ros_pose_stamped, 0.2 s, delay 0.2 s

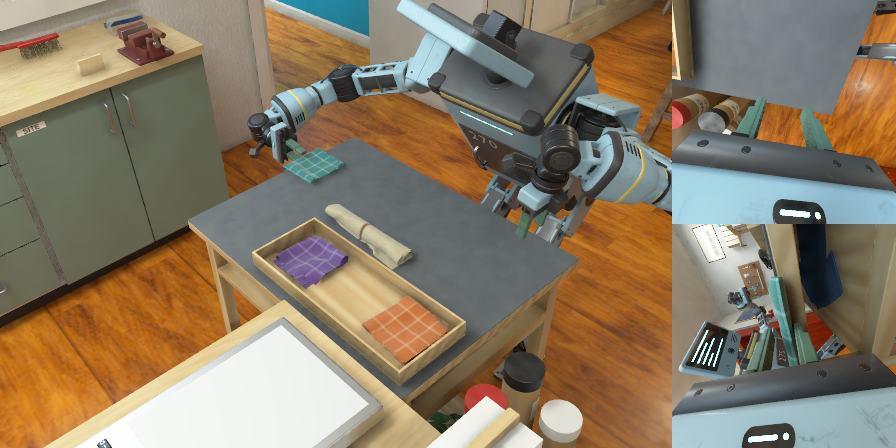R 465 -433 857, 0 100 -7, -1 -7 -100, 29. L 432 330 1011, -1 -17 -99, -100 1 0, 49. Base. Camera 1406 924 1890, -48 -62 -62, -76 65 -6
right_pose: {position: {x: 0.4649, y: -0.4330, z: 0.8568}, orientation: {x: -0.732, y: 0.002, z: 0.004, w: 0.681}}
right_gripper: {position: 0.0288}
left_pose: {position: {x: 0.4318, y: 0.3296, z: 1.0113}, orientation: {x: 0.702, y: -0.707, z: 0.059, w: 0.063}}
left_gripper: {position: 0.0493}
base: {forward: 0.0000, left: 0.0000, turn_left: 0.000}

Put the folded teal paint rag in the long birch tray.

right_pose: {position: {x: 0.4649, y: -0.4327, z: 0.8550}, orientation: {x: -0.733, y: 0.001, z: 0.003, w: 0.680}}
right_gripper: {position: 0.0228}
left_pose: {position: {x: 0.4318, y: 0.3296, z: 1.0111}, orientation: {x: 0.702, y: -0.707, z: 0.059, w: 0.063}}
base: {forward: 0.0000, left: 0.0001, turn_left: 0.000}
